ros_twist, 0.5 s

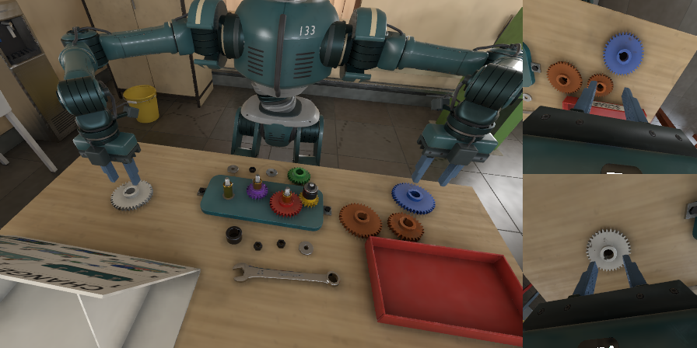R 450 -322 69, 0 1 -100, 0 100 1, 46. L 372 370 121, 0 0 -100, 1 100 0, 46. Base. Camera 822 56 502, -71 -10 -69, -16 99 3

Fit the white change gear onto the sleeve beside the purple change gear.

right_twist: {linear: {x: -0.003, y: -0.004, z: -0.074}, angular: {x: 0.00, y: 0.00, z: 0.00}}
right_gripper: {position: 0.046}
left_twist: {linear: {x: 0.000, y: 0.000, z: 0.000}, angular: {x: 0.00, y: 0.00, z: 0.00}}
left_gripper: {position: 0.046}
cmd_vel: {linear: {x: 0.000, y: 0.000}, angular: {z: 0.000}}
